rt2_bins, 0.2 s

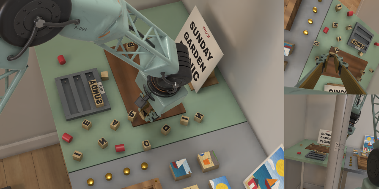R 689 241 83, -6 29 -95, -26 92 30, 23. Camera 397 -495 1274, 20 55 -81, 94 -33 1

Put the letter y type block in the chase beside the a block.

0 110 162 130 118 120 176 238
